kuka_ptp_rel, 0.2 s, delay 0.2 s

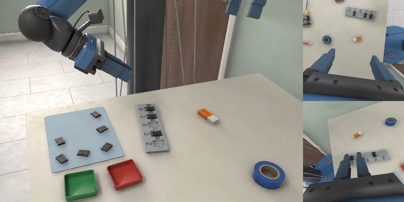R joints 42 11 68 50 -104 65, 433 -310 134, 23 80 -56, 96 -28 0, 20. L joints -27 17 102 10 -103 105, 505 -45 280, 15 -28 -95, -95 23 -22, 94. Torso joints 845. Camera 1028 -538 465, -75 38 -54, 43 90 4

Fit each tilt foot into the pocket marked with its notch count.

R: PTP_REL {A1 -0.03, A2 -0.18, A3 1.09, A4 0.17, A5 -0.57, A6 0.75}
L: PTP_REL {A1 0.02, A2 0.33, A3 0.36, A4 0.04, A5 -0.70, A6 0.12}
SET_torso({t1 -17.9})
